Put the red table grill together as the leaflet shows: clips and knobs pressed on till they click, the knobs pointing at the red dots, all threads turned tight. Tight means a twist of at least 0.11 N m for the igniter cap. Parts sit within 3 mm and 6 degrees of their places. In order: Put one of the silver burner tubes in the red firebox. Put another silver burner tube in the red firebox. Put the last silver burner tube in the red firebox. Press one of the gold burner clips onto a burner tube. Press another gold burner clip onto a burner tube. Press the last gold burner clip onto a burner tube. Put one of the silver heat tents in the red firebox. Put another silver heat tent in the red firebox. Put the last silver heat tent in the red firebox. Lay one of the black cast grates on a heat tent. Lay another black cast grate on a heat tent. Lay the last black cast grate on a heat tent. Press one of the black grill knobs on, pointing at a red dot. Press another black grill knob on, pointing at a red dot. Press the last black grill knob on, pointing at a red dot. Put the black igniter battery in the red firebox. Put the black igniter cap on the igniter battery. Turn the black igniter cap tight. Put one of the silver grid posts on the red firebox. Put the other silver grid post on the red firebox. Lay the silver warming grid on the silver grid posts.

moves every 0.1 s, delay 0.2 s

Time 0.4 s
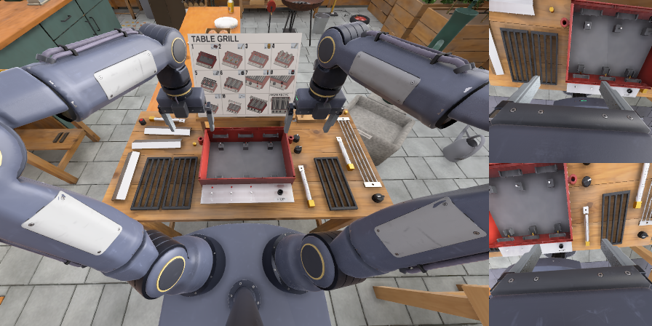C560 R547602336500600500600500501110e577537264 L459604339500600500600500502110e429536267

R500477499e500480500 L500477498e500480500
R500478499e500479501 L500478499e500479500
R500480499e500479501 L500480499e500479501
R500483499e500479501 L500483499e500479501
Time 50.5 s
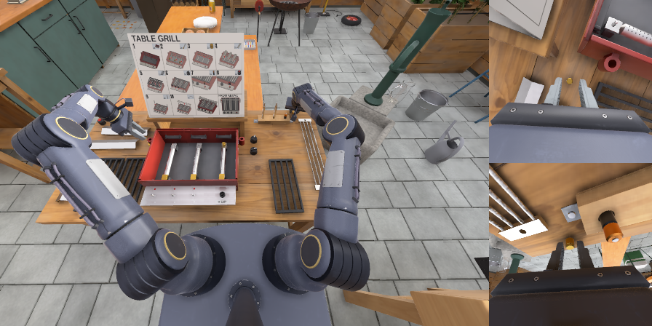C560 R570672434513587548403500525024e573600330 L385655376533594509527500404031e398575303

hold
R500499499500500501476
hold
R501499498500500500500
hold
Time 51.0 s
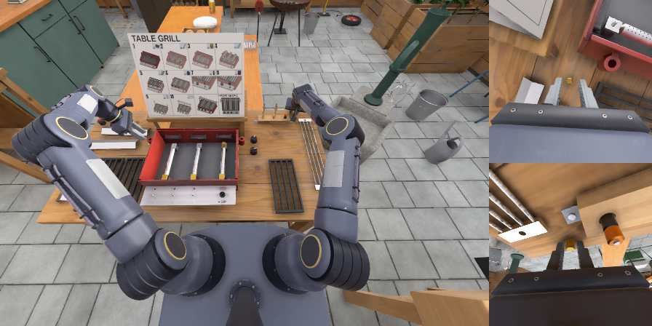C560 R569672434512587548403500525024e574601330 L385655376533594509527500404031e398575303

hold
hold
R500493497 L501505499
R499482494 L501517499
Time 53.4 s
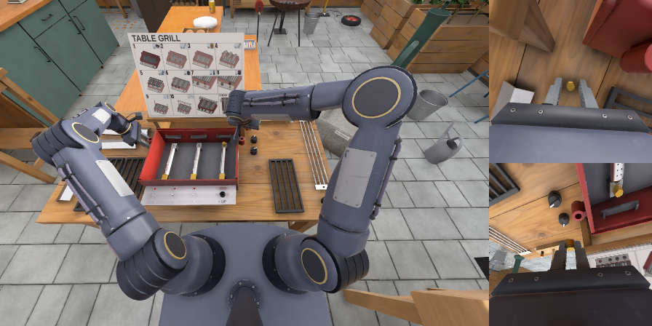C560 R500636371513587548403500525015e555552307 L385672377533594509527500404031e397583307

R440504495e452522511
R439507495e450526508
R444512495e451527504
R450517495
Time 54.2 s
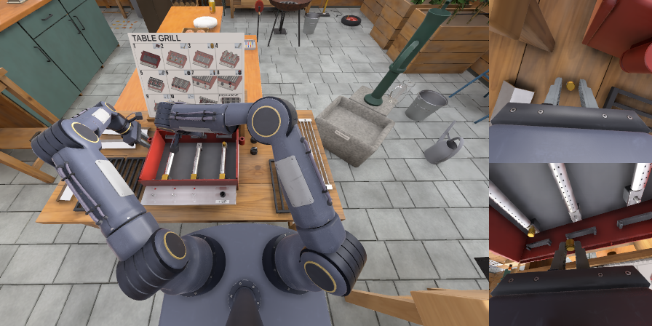C560 R451644368513587548403501525015e514571313 L385672377533594509527500404031e398583307

R501501499
hold
hold
R501507499
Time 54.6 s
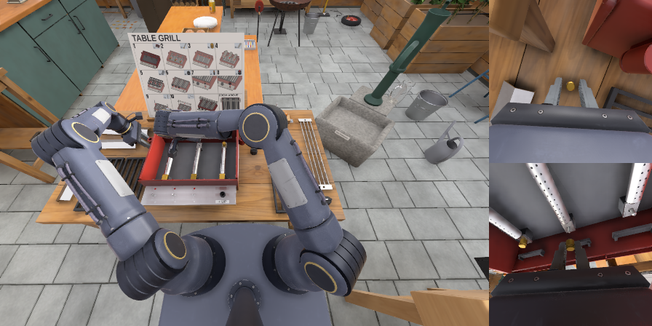C560 R448650368512587548403500525015e511574313 L385672377533594509527500404031e398583307

R502514499
R502513499
R501509499
R501507499
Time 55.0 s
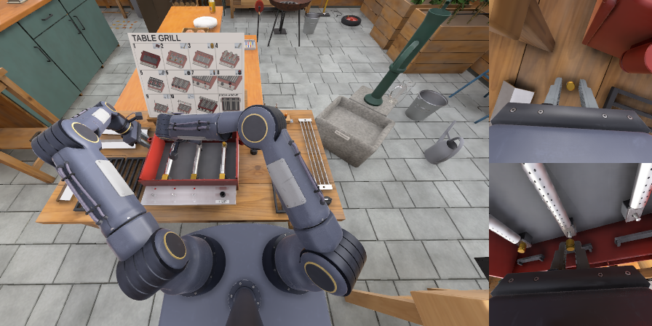C560 R448654368513587548403500525015e511575314 L385672377533594509527500404031e398583307

R501507499
R501507499
R501506499
R501504499
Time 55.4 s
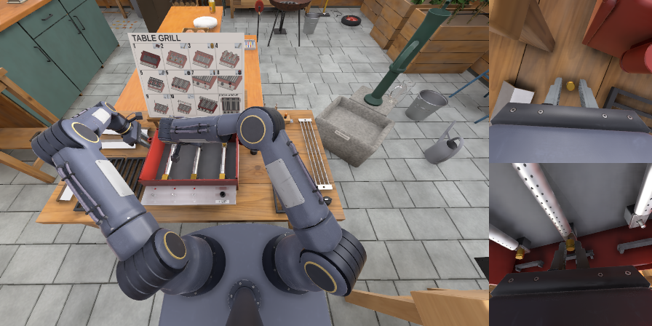C560 R448657368512587548403500525015e510577314 L385672377533594509527500404031e398583307

hold
hold
R501505499
R501507499
R501508499
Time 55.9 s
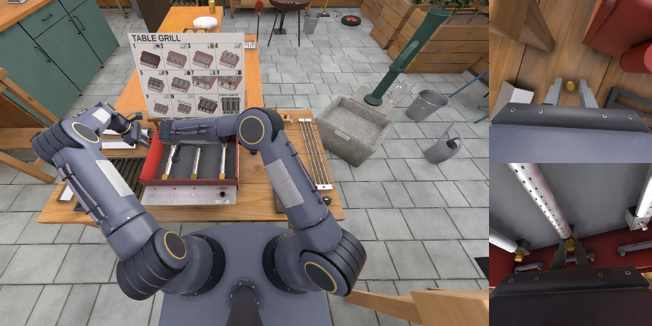C560 R448658368512586549403500525015e509577315 L385672377533594509527500404031e398583307

R501509499
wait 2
R501504499
R501500499
R501498499
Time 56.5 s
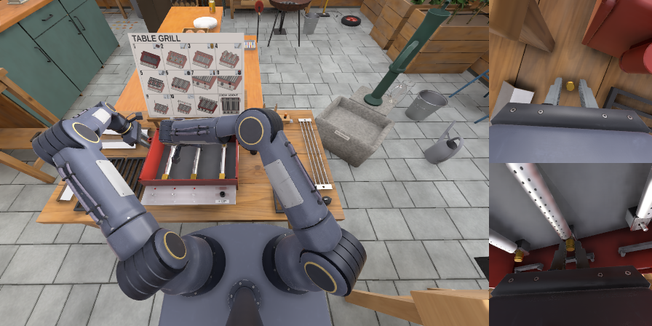C560 R448658368513586549403500525015e509578315 L385672377533594509527500404031e397583308

R501497499
hold
hold
R501497499500500500510 L501499499500500500469
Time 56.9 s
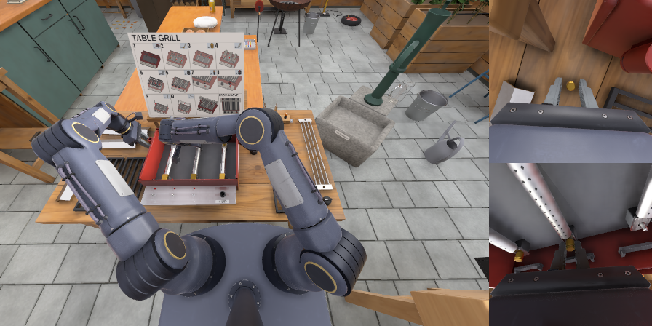C560 R448658368513587548403500525015e510578314 L385672377533594509527500404031e398583307

R501497499500500500509
hold
hold
hold
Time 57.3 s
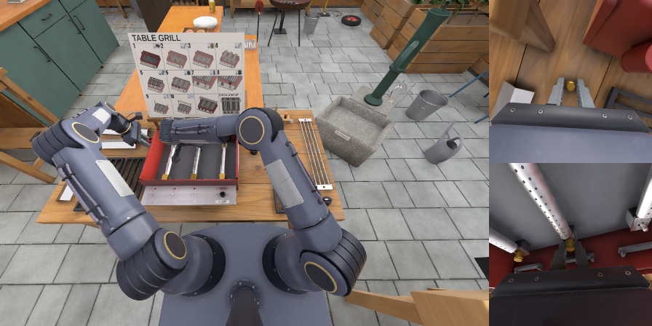C560 R448658368513587548403500525015e510578314 L385672376533594509527500404016e398583307

hold
R502492498 L501493499
R504478498 L501482499
R514470494499500500500e517482499 L502470498
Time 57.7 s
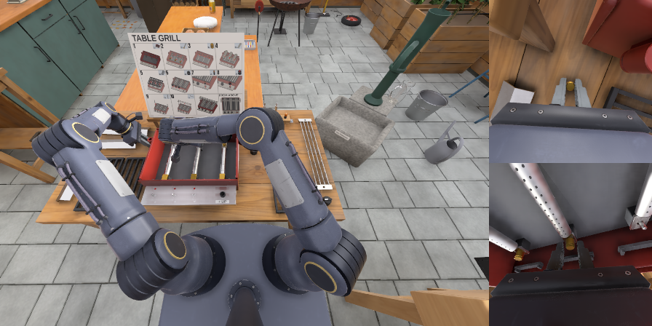C560 R448658368513587548403500525024e510577314 L385672376533594509527500404015e398583307

R532470488498500501500e534473501 L504461498500498500500
R547475483495500501500 L510454497500492500500
R556480480492500502500 L516449496500482500500
R559486477491500502500 L524452493500475500500
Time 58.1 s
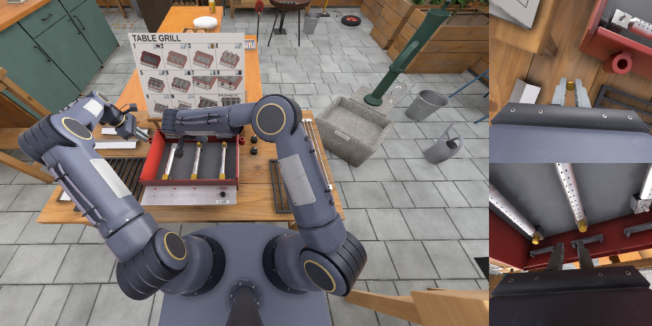C560 R458646364512588546403500525024e518569314 L386659376533594510530500405015e399577305

R560489476490500502500 L536460490500473500500
R561491474490500502500 L545473487500472500500
R562493473490500502500 L551488485500472500500
R561495471489500502500e556486479 L548503485500474499500
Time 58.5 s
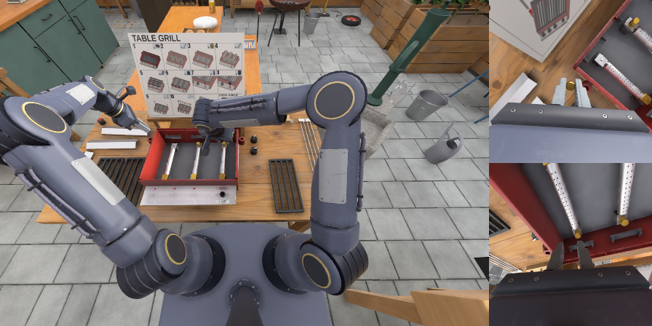C560 R482640355509593535403500524024e542556311 L398640373527594522562500422015e407557294

R559496470489500503500 L539516487499479499500
R558497469490501502500 L527524491499486500500
R557498467490501502500 L515525495500493500500
R557499465490500502500 L506519497
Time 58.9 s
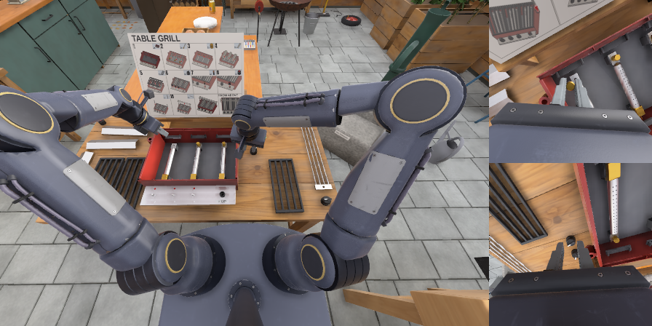C560 R508638343505598521403500524024e566548301 L416643368518594529585499448015e416546285

R556501465490500502500 L501508498
R554504466490500502500 L500501499
R550506468492500502500
R540510475494500501500
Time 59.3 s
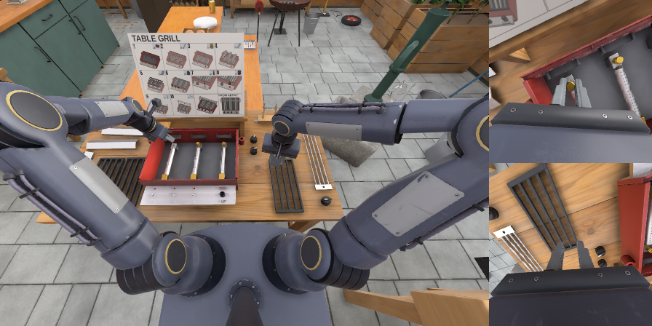C560 R532638329502600507403500525024e581543281 L419650367517594530587500451015e417547288

R529514482
R517513489
hold
R501501499500500500500
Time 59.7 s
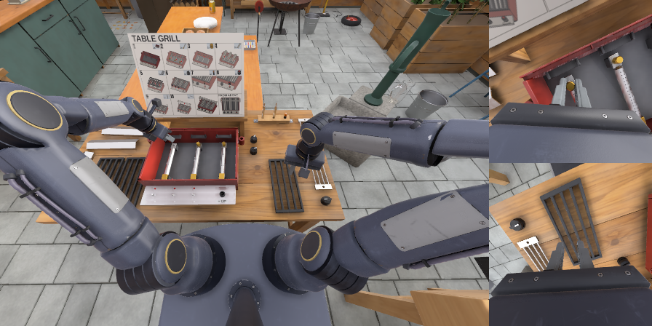C560 R547643319500600500403500525024e585539267 L419650367517594530587500451015e417547288

hold
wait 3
L500500499
R500500499
hold
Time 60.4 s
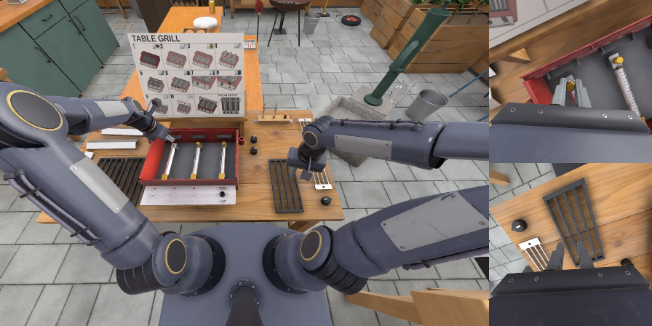C560 R548644319500600500403500525024e585539267 L419650367517594530587500451015e417547288

hold
hold
L500506499
L500513500
L500514500
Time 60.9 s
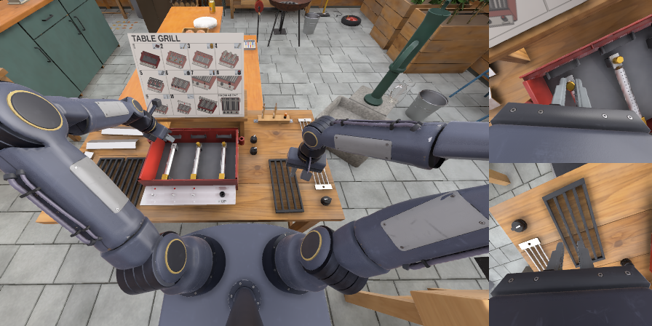C560 R548644319500600500403500525024e585539267 L419650367517594530587500451015e417547288

L500511499
L500508499
L500506499
L500506499
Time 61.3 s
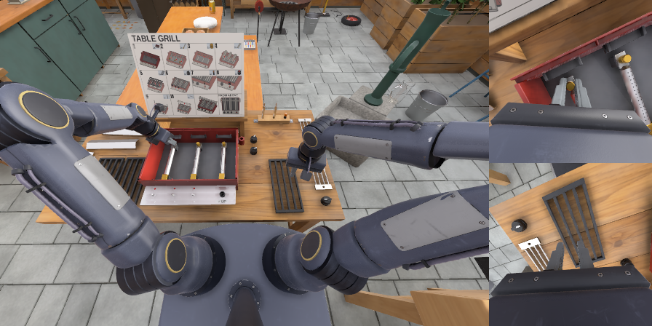C560 R548644319500600500403500525024e585539267 L419656367517594530587500451015e416549291

L500506499
L501504499
hold
hold
